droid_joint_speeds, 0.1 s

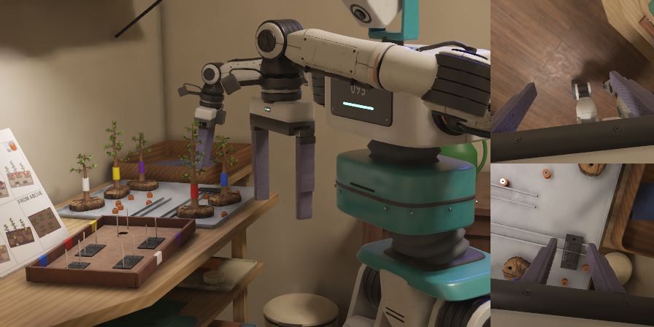R joints 85 116 -93 61 98 -74 -15, 121 -818 94, 14 -13 -98, -65 -76 1, 52. L joints 106 42 -86 109 -74 100 -111, 408 165 232, 0 0 -100, 0 -100 0, 128. Torso joints 361. Base. Camera 1029 1283 559, -44 -88 -20, -89 45 -2

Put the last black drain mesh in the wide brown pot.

[0.11, -0.01, -0.29, -0.03, 0.07, 0.19, -0.05, 0.59, 0.00, 0.00, 0.00, 0.01, 0.00, 0.00, 0.00, 0.00, 0.000, 0.000, 0.000, 0.00]
